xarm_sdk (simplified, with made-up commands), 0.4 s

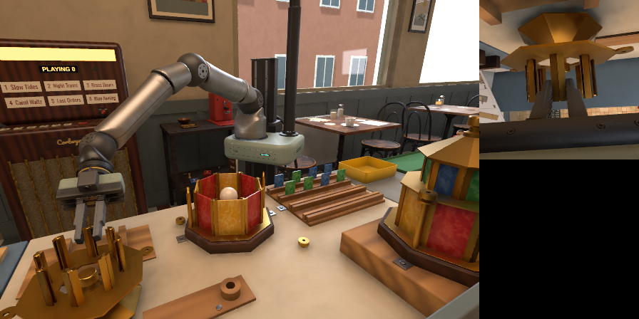R 849 64 98, 61 63 -49, -72 69 0, 17. Base. Camera 1059 485 362, -84 -45 -32, -46 89 -2
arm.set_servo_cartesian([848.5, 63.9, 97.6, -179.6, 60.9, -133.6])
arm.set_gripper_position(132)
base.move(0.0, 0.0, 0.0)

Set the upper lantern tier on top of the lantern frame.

arm.set_servo_cartesian([848.5, 65.0, 147.4, -179.6, 61.4, -133.6])
arm.set_gripper_position(0)
